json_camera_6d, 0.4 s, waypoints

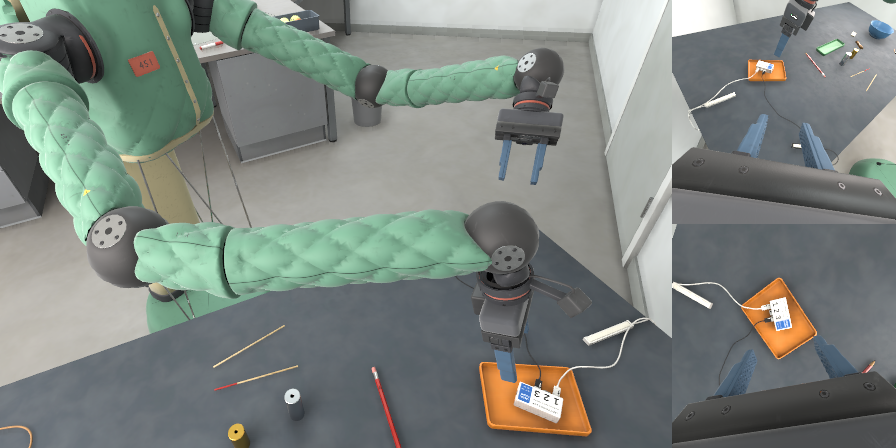R 263 183 625, 31 80 52, -47 60 -64, 80. L 342 -91 797, -23 97 -11, -92 -18 36, 45. Camera 1471, -7 -75 -65
{"right": {"position": [0.263, 0.183, 0.625], "rotation": [0.824, 0.046, -0.564, -0.475, 0.599, -0.645], "gripper": 0.080}, "left": {"position": [0.342, -0.091, 0.797], "rotation": [-0.325, -0.185, -0.927, -0.917, -0.180, 0.357], "gripper": 0.045}}

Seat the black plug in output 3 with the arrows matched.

{"right": {"position": [0.263, 0.180, 0.623], "rotation": [0.825, 0.047, -0.563, -0.474, 0.601, -0.644], "gripper": 0.080}, "left": {"position": [0.342, -0.091, 0.797], "rotation": [-0.325, -0.186, -0.927, -0.916, -0.181, 0.357], "gripper": 0.045}}
